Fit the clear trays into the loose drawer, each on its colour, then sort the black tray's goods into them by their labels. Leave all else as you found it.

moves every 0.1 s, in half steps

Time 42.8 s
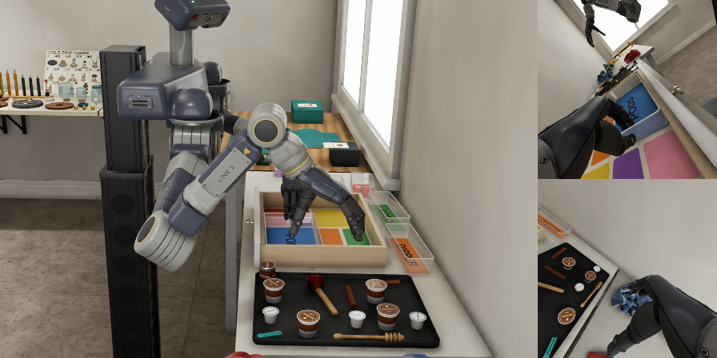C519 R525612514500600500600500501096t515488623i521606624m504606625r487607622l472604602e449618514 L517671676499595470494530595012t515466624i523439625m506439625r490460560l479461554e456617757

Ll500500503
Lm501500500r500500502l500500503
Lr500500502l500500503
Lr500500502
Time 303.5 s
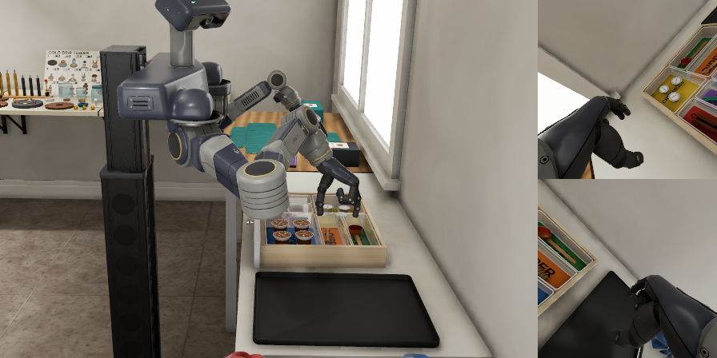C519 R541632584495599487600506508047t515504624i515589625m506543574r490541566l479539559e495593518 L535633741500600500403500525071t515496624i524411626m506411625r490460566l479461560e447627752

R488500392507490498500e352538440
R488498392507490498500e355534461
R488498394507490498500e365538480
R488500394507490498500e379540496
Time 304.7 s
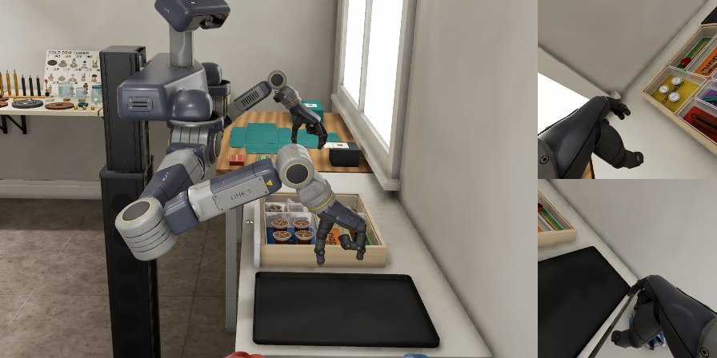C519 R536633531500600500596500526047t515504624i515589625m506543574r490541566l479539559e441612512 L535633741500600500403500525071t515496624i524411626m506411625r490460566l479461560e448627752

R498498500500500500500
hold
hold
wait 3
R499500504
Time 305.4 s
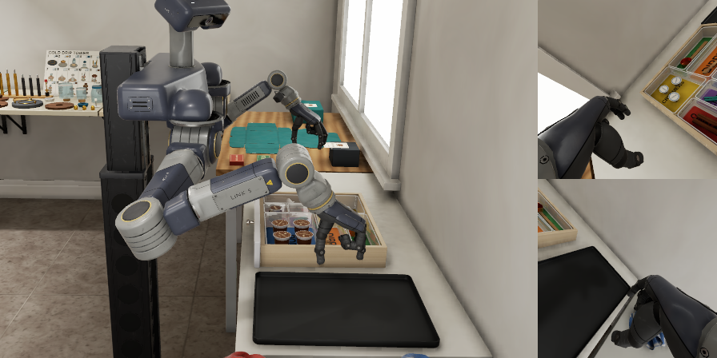C519 R536633531499600500596500526047t515504624i515589625m506543574r490541566l479539559e441612512 L535633741500600500403500525071t515496624i524411626m506411625r490460566l479461560e448627752

hold
hold
hold
hold
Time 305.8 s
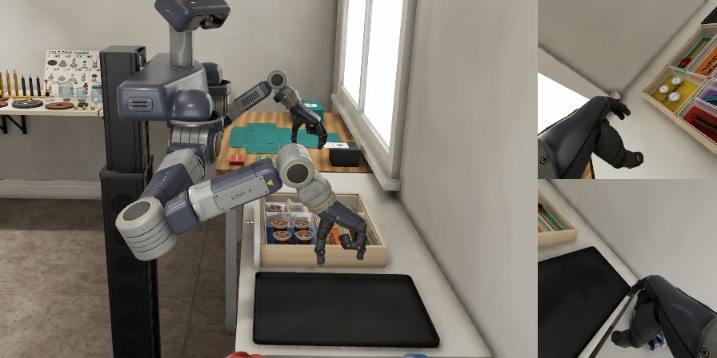C519 R536633531499600500596500526047t515504624i515589625m506543574r490541566l479539559e441612512 L535633741500600500403500525071t515496624i524411626m506411625r490460566l479461560e448627752

hold
hold
hold
hold
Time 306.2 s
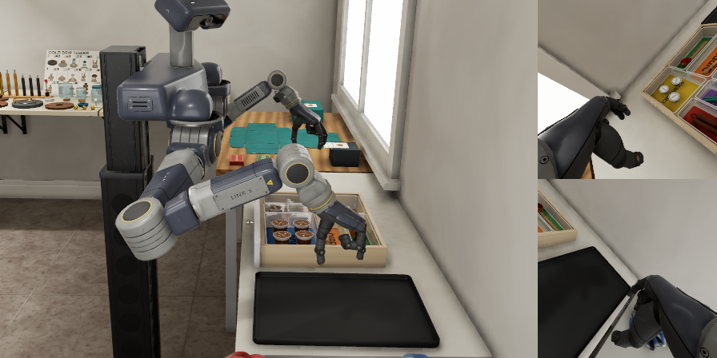C519 R536633531499600500596500526047t515504624i515589625m506543574r490541566l479539559e441612512 L535633741500600500403500525071t515496624i524411626m506411625r490460566l479461560e448627752

done
